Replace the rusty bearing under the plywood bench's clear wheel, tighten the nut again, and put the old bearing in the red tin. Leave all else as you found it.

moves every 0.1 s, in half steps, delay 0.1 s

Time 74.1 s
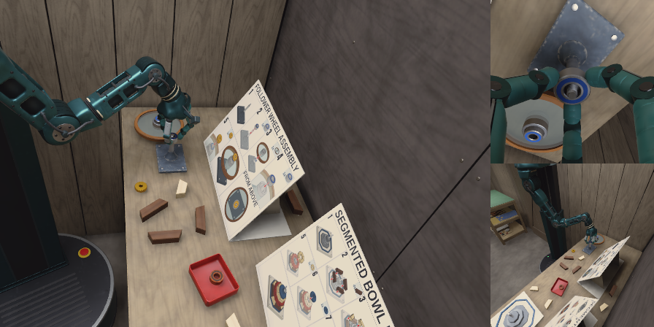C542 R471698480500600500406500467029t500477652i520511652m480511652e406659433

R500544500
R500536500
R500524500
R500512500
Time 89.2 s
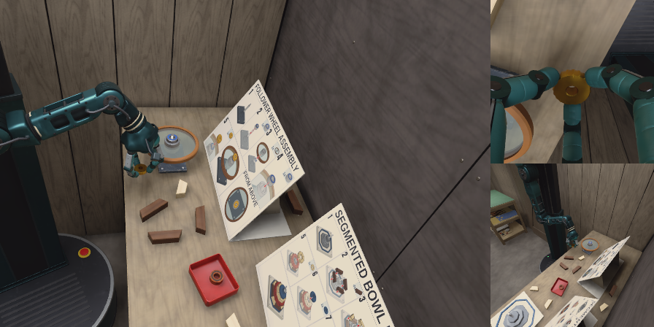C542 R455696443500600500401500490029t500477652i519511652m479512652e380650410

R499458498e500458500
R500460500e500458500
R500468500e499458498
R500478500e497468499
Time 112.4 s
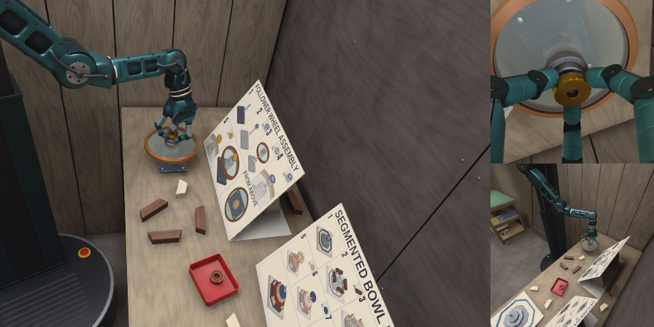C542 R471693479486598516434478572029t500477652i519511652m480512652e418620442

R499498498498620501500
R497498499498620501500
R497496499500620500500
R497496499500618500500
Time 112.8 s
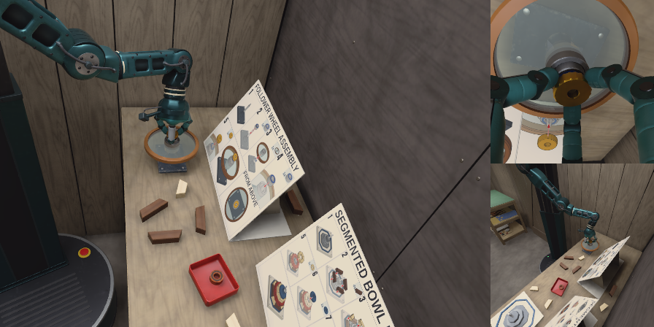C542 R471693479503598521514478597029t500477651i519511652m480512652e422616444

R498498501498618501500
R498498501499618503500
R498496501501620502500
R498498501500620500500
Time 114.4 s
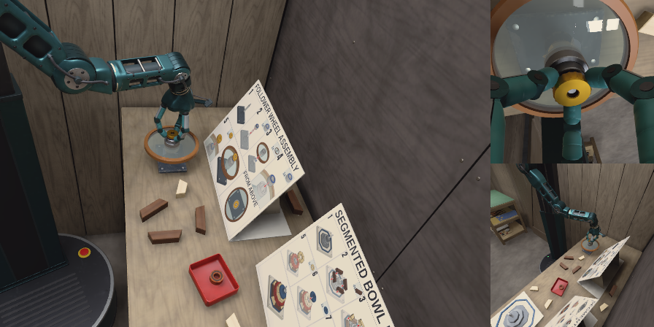C542 R471694480490598481457478412029t500477651i519511652m480511652e417623437

hold
hold
hold
R500496500t500509497i488493495m512493495
R500494500t500499500i499500500m501500500
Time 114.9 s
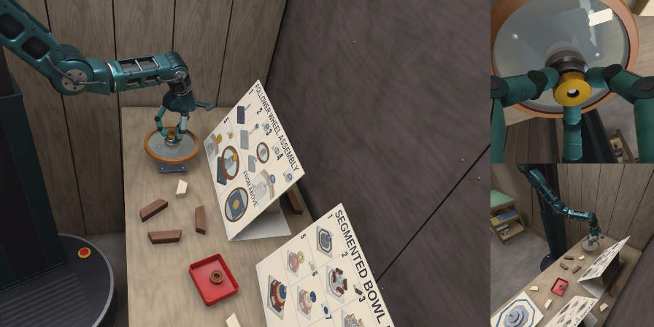C542 R471694480489598481452478415029t500477651i519511652m480511652e416623437

R500496500i501500500m499500500
R500498500500492500500t500499499i501501499m499501499
R498500501500452500500t500499499i501501499m499501499
R497500499500406500500t500498500i502501500m498501500
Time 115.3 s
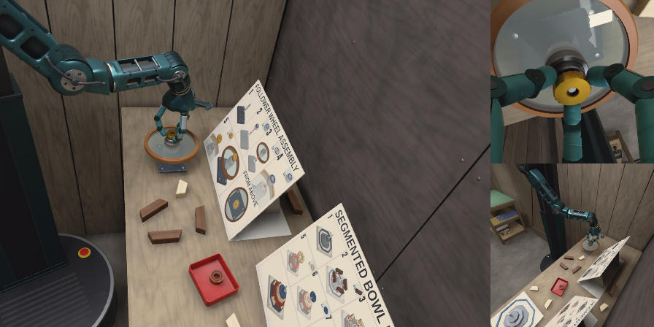C542 R471693480490598481458479412034t500474652i522512652m478513652e417623437

R497500499500384500500t500497500i502501500m498501500
R497500499500382500500t500498500
R497500499501382502500t500499500i502501500m498501500
R499500498501382502500i502501500m498501500
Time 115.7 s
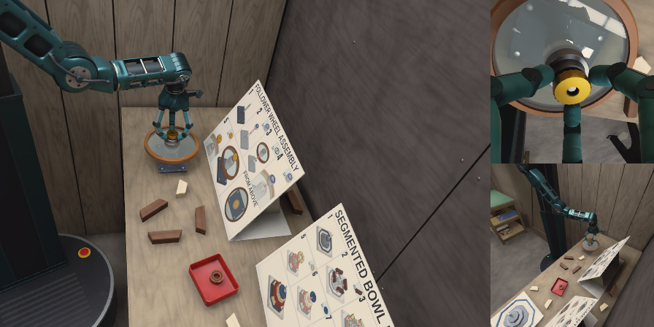C542 R471693479508598480537478410038t500471652i523513652m477514652e420620438

R499500498501382502500t500499501
R499500498500382500500i502501501m498501501
R499498498500382500500
R499498498500382500500
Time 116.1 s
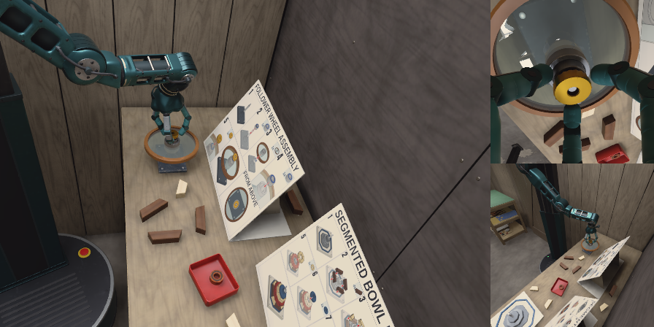C542 R471693479521598494593478471042t500470652i525515652m474515652e424616441

R501498497500382500500
R501500497498382501500
R502500499498382501500
R500500500498382501500
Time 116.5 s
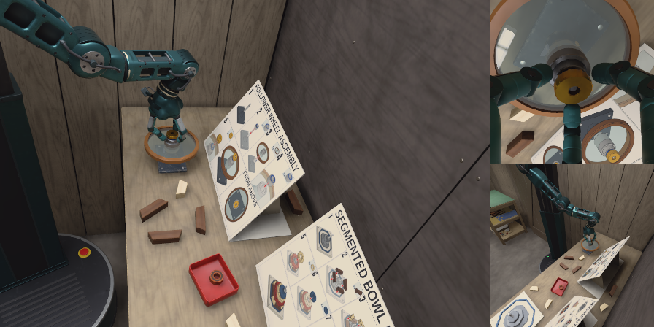C542 R471693479518598512582479554043t500470653i526515653m474515653e425613444

R502500499500382500500
R502500499500382500500
R502500499500380500500
R500500500499380498500
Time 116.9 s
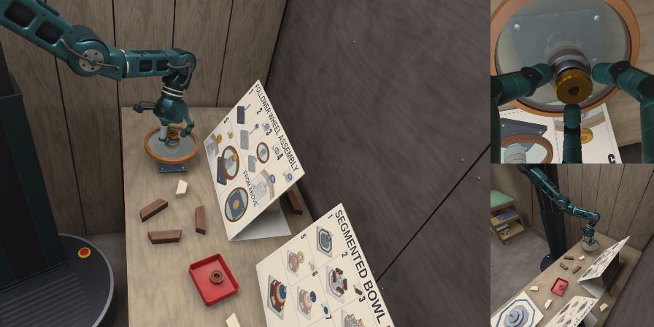C542 R472693479502598521511479597043t500470653i526515653m474515653e422616444

R501500502499382498500
R501500502500382500500
R501500502500382500500
R501500502499382498500
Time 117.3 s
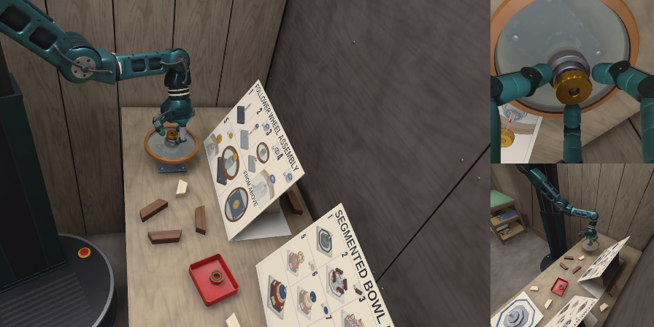C542 R472693479484598515431478569043t500470653i526515653m474515653e418620442

R501498502502382499500
R499500503502382499500
R499500503502382499500
R500500500500390500500
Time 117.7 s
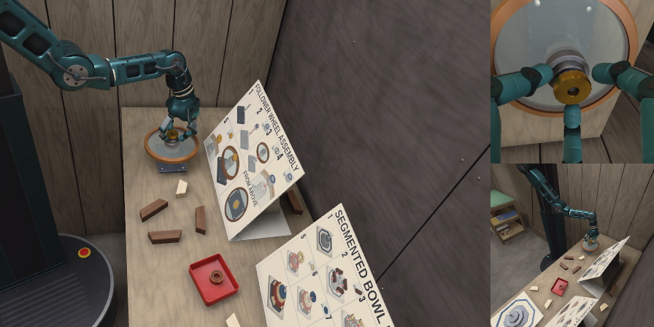C542 R471693480479598498403479491043t500470653i526515653m474515653e415623438

R502500499501430497500
R502500499501474497500
hold
hold
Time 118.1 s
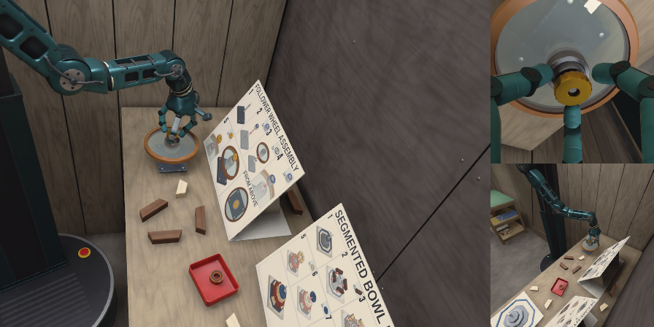C542 R472693480482598490415480452043t500470653i526515653m474515653e415624437

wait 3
R497502499
hold
R500500500
hold
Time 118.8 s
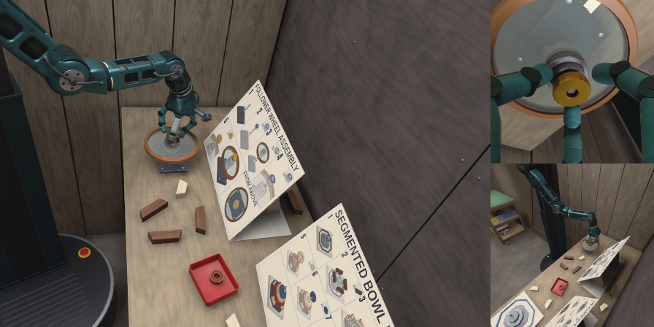C542 R472693479482598490415479452043t500470653i526515653m474515653e415624437

hold
Rt500505500i495497500m505497500
hold
Rt500505500i495497500m505497500
Rt500505500i495497500m505497500
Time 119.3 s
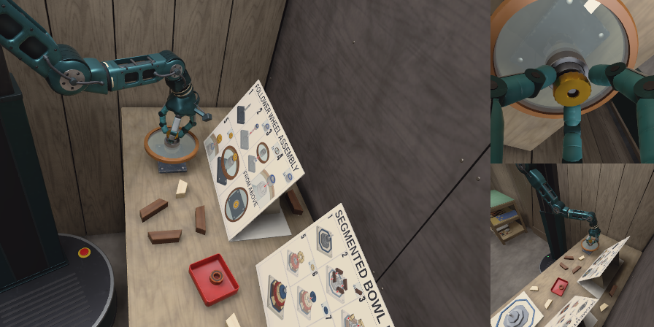C542 R472693479482598490414479452034t500474653i522513653m478513653e415624437

Rt500501500i495497500m501499500
Rt500504499i495497498m505497498
Rt500511495i486492493m515492493
Rt500515493i482490489m520489489
R500500500501526502500i483490490m519489490
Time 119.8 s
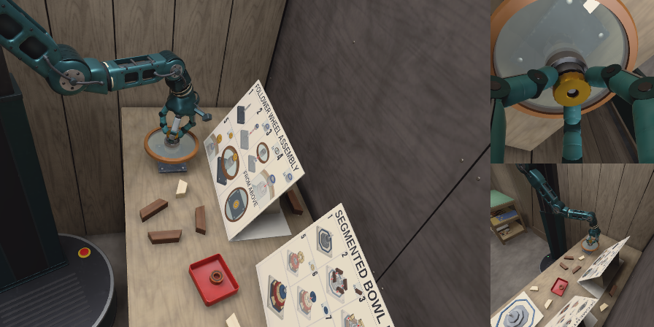C542 R472694479482598490415479452030t500476652i519511653m479512653e415624437

R499498498501572502500
R501496497500606500500
R501496497500616500500t500514494i482490491
R499496498499618498500t500516493i480488489m521488489
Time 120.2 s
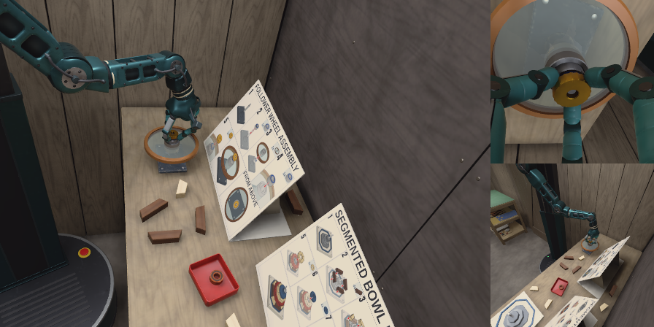C542 R471694479478598504404478515029t500477652i519511652m480512652e416623439

R499496498499620498500t500518492i478487487m523486487
R499496498500620500500t500519491i477487486m524486486
R499496498498620501500
R499496498498620501500m524486486
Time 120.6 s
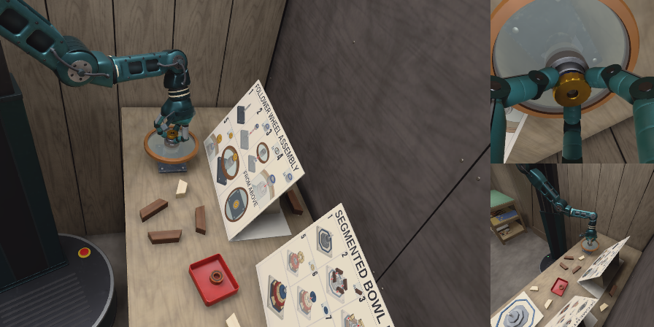C542 R471694479489598519451478585029t500477652i519511652m480512652e419619443

R499496498500618500500
R497496499500618500500
R497496499500620500500
R497496499501620502500
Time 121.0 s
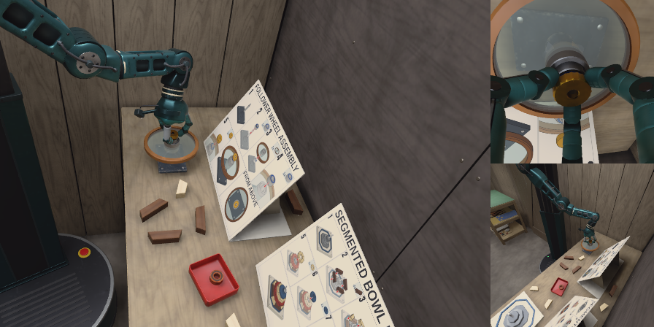C542 R471694479509598520534479592029t500477652i519511652m480512652e423615445

R498496501501618502500
R498496501501620502500
R498496501501620502500
R500496500503620501500
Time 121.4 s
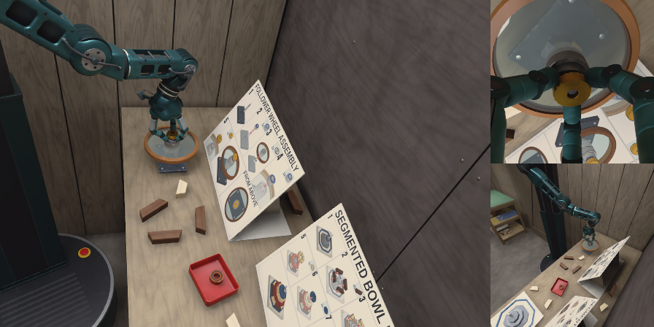C542 R471694480521598506592479532029t500477652i519511652m480511652e425614444

R500496500503620501500
R501496502502620499500
R501496502502620499500
R501496502504620498500
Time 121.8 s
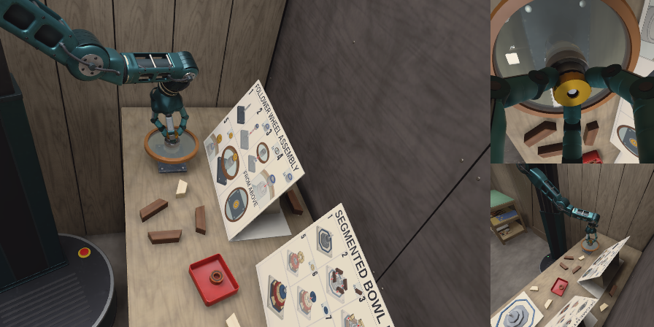C542 R471694480518598487583478449029t500477652i519511652m480511652e423617441

R503496501504620498500
R502496499504620498500
R502496499504620498500
R502496499501622497500
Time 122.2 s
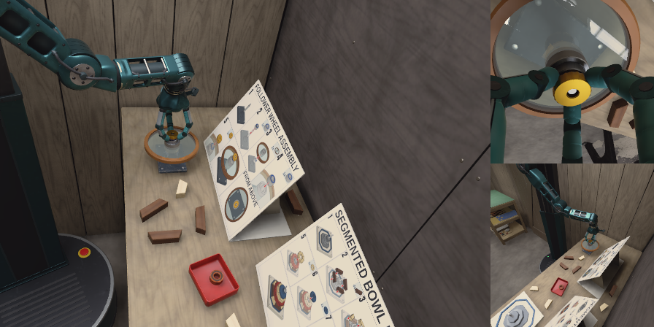C542 R471694480502598478514478403029t500477652i519511652m480511652e419621438

R504496498501622497500
R502496499503592496500
R500496500503546496500
hold
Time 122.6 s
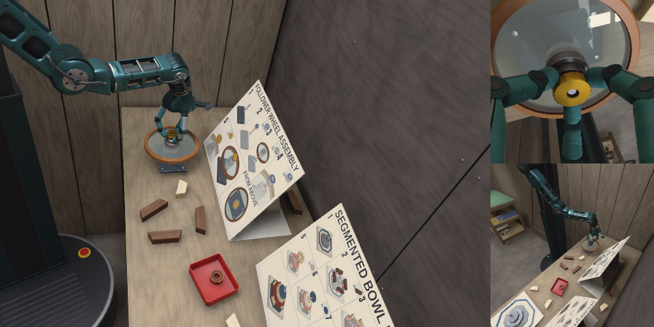C542 R471694480489598482453479414029t500477652i519511652m480511652e416623437

hold
hold
Rt500510496i488493494m512493494
R500494500t500499500i499500500m501500500
Ri501500500m499500500
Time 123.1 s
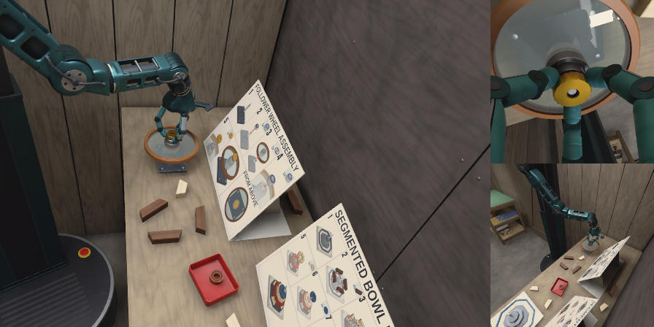C542 R472694480490598482453479414030t500476652i520512652m480512652e416623437

R500496500502494499500t500499500i501501500m499501500
R497498499507462496500t500499499i501501499m499501499
R496500497513428496500t500498499i502501499m498501499
R498502496517410498500t500495500i505503500m496502500
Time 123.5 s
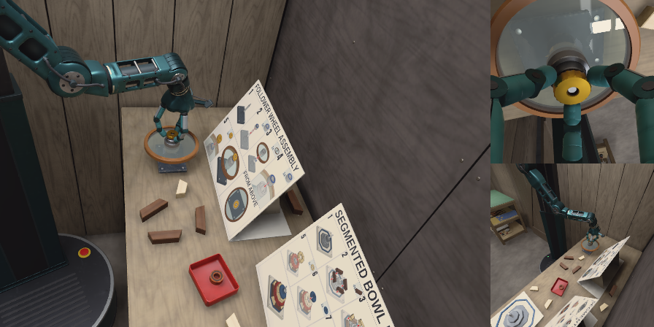C542 R471694479496599485477484404035t500473652i522513652m478513652e415625434

R500502496518406500500t500495500
R501502497520406504500t500497500i503502500
R502500499519412506500t500500501
R502498499512444505500t500501500
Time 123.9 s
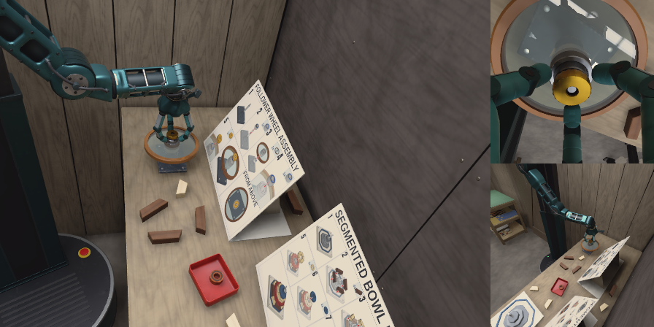C542 R471694479501600498544498410044t500469652i526515652m474515653e422621433

R502500499504480503500
hold
hold
Rt500502500i498499500m503499500
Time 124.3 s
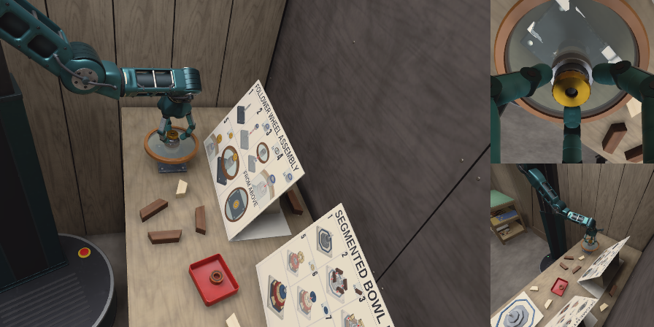C542 R471694479500600500552500414043t500470652i526515652m474515653e425619434

Rt500504500i496498500m504497500
R500500500
Rt500504500i496498500m505497500
Rt500504500i496498500m505497500
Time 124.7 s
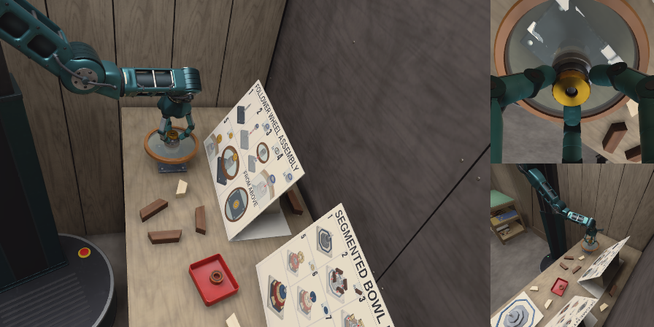C542 R471694479500600500551500414035t500474652i523513652m478512653e425619434

Rt500499500m502499500
Rt500501500i499500500m502499499
Rt500511495i486492493m515491492
Rt500521491i476486486m526485485
Rt500521490i475485485m527485484
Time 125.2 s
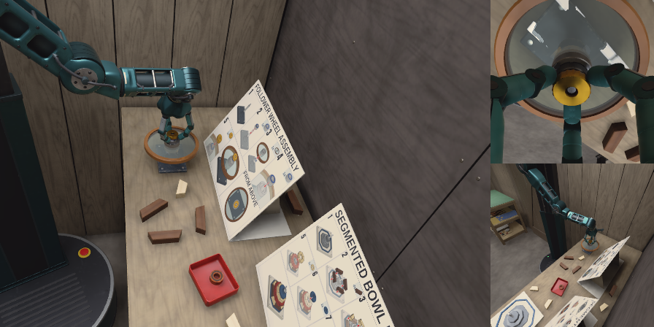C542 R471694479500600500551500414030t500476652i521512652m480511652e424619434

R500498500500504500500t500521490i474485484m527484483
R500498500500530500500t500524488i471483481m530483479
R500498500500558500500t500526486i468482478m533481476
R500498500499570498500t500528484i467481476m534480474
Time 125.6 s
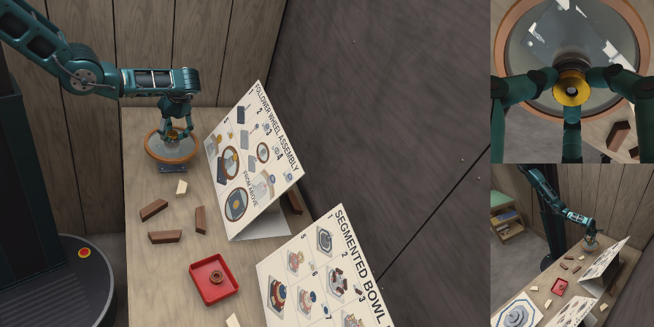C542 R471694479499600499538500408029t500476652i520511651m481511652e421622432

R500498500501572497500t500528485
R500498500502574499500
R503496501502574499500m533481476
R504498500499574498500
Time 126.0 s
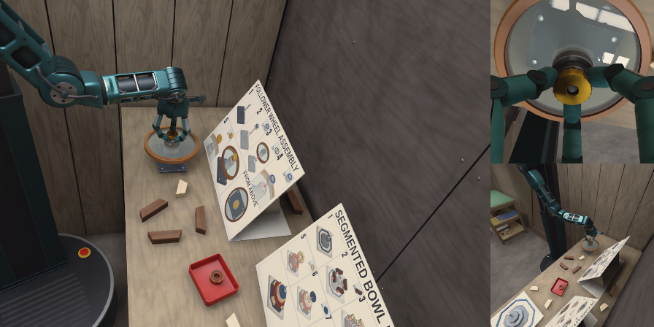C542 R471694479499600500487500401028t500476652i520512651m483510651e412628429

R503498501499574498500
R502498499500574500500
R504498500499570498500
R508500498499546498500m530483478
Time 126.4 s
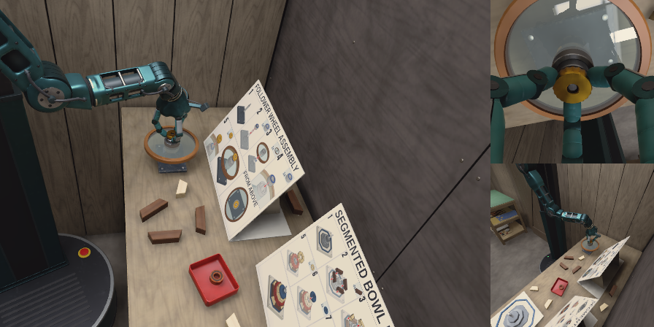C542 R471694480499600500439500421028t500476652i521512652m483510651e406631428

hold
R504500498500506500500i466480475m532482476
hold
hold
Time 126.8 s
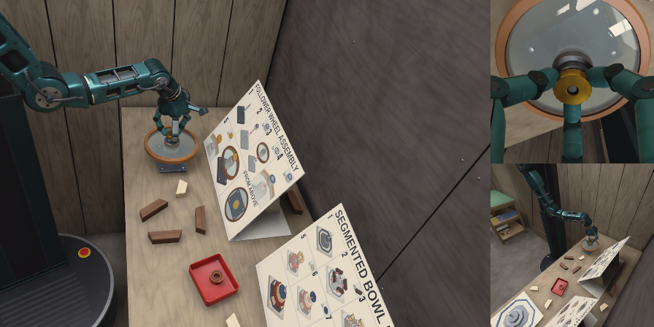C542 R471694480500600500430500429028t500477651i520512651m482510652e405631429

R504498498t500521489i473484483m526486483
Rt500507497i490494496m510495496
Rt500499500i501500500m500500501
R501496497t500499500m499500500
R501474497t500498500i502501500m500500499
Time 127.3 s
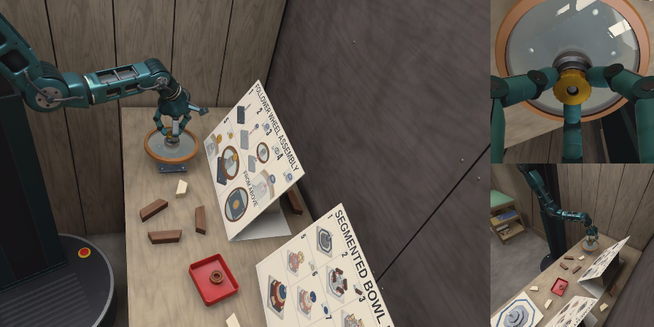C542 R471693479500600500429500429032t500476652i521512652m480512653e405631428

R499450498499500498500t500498500i502501500m500500499
R493428495503492487500t500495500i505503500m495503499
R484424490506482477500t500489500i510506500m488507500
R474436484510472466500t500484500i514508500m484509500
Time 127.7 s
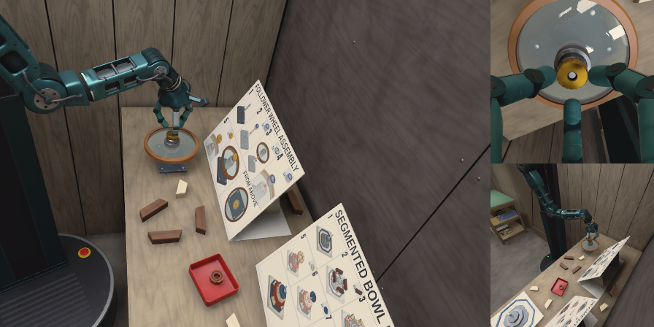C542 R471681479507600502432506427039t500471652i524514652m477513652e400634425

R471452481514464455500t500481500i516509500m483510500
R470462479514462451500t500481500i517510500m483510500
R472466480514462451500t500482500i517510500m483510500
R474466479515460450500t500484500i515509500m485509500
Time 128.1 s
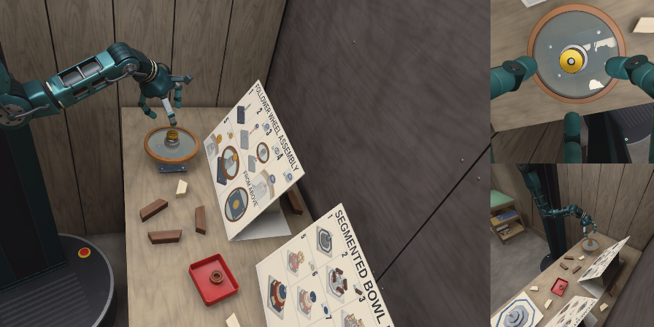C542 R466670476536592516458532415083t500449652i543525652m457525652e383639412

R476466478515462450500t500491500
R477466480514464453500
R478470482514466455500t500499500
R483476484511474463500
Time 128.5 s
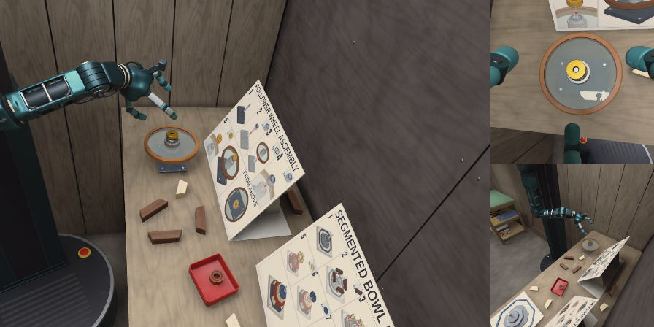C542 R461662472558572538497549413109t500437652i555532652m445531652e368638403

R490484489509482473500
R496492496505490487500
hold
hold
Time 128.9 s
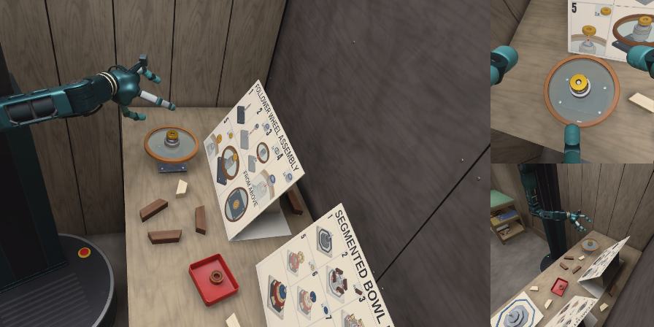C542 R459658470564559548516552416110t500437652i555532652m445532652e364638403

hold
hold
hold
hold
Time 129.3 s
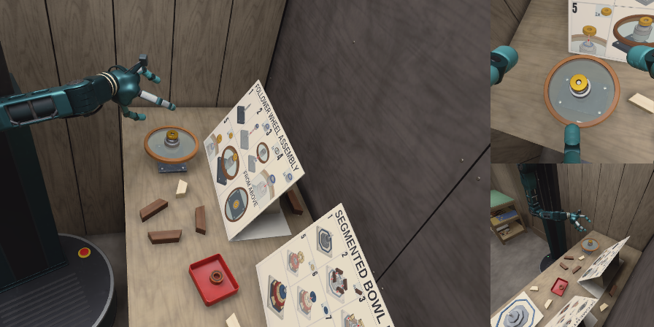C542 R459659470564560548515552416110t500437652i555532652m445532652e364638403

hold
hold
hold
hold
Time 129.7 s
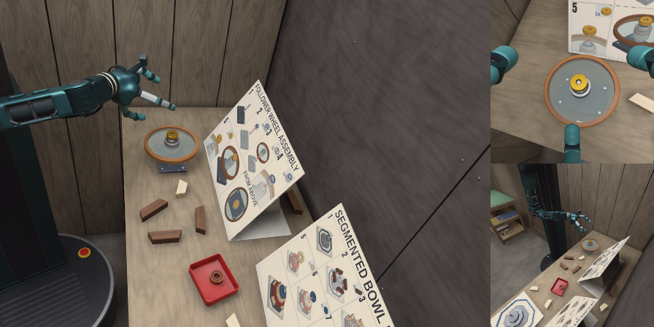C542 R459659470564560548515552416110t500437652i555532652m445532652e364638403

done
